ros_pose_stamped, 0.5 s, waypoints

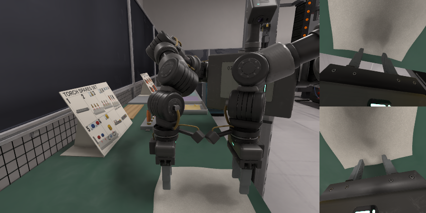R 626 -80 45, 0 1 -100, 86 52 0, 52. L 527 86 45, 0 0 -100, -86 -51 0, 52. Base. Camera 973 168 349, -77 -60 -23, -61 79 -3
right_pose: {position: {x: 0.6258, y: -0.0804, z: 0.0451}, orientation: {x: -0.492, y: -0.871, z: -0.002, w: 0.003}}
right_gripper: {position: 0.0524}
left_pose: {position: {x: 0.5266, y: 0.0862, z: 0.0452}, orientation: {x: 0.870, y: -0.492, z: -0.002, w: 0.001}}
left_gripper: {position: 0.0525}
base: {forward: 0.0000, left: 0.0000, turn_left: 0.000}

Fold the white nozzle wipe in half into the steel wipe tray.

right_pose: {position: {x: 0.6326, y: -0.0802, z: 0.0141}, orientation: {x: -0.494, y: -0.870, z: 0.000, w: 0.003}}
left_pose: {position: {x: 0.5288, y: 0.0875, z: 0.0160}, orientation: {x: 0.871, y: -0.492, z: 0.000, w: 0.000}}
base: {forward: 0.0002, left: 0.0000, turn_left: 0.000}
